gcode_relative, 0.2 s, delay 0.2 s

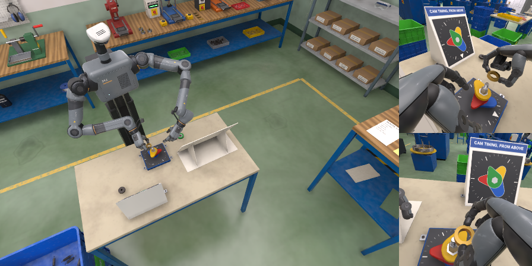R 452 -18 145, 18 44 -88, 87 -50 -7, 20, tips 18 21 108, 26 70 109, 6 44 65, -13 42 58. L 477 118 172, -53 -41 -74, -71 69 12, 43, tips 17 -6 124, 27 -87 125, 6 -44 75, -13 -40 66. Base. Camera 1440 -242 1415, -53 35 -77, 59 81 -4

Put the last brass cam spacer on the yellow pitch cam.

T1 G91 G1 X4.0 Y8.7 Z-14.7 A1.4 B-0.1 C0.0 S15.9
T2 G91 G1 X0.0 Y0.0 Z0.0 A0.0 B0.0 C0.0 S43.2
